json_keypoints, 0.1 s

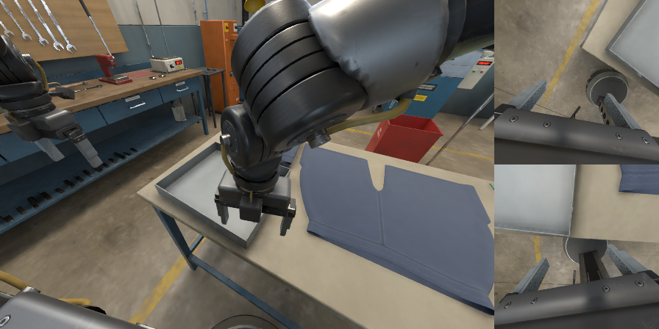R 314 43 985, 0 0 -100, 0 -100 0, 110. L 364 506 1039, 0 0 -100, 0 -100 0, 110. Base. Head 12 40. Camera 134 18 1293, 75 16 -64, 21 -98 0
{"right": {"points": [313.9, 42.6, 1105.0, 313.9, 107.7, 985.1, 314.0, -22.3, 985.0]}, "left": {"points": [364.0, 506.4, 1159.0, 363.7, 441.4, 1039.0, 363.8, 571.4, 1039.0]}, "base": [0.0, 0.0, 0.000], "head": [0.209, 0.698]}

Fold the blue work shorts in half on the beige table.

{"right": {"points": [313.4, 42.9, 1105.2, 313.4, 108.0, 985.2, 313.5, -22.0, 985.2]}, "left": {"points": [362.7, 507.5, 1159.7, 362.7, 442.5, 1039.7, 362.7, 572.5, 1039.7]}, "base": [0.0, 0.0, -0.094], "head": [0.211, 0.698]}
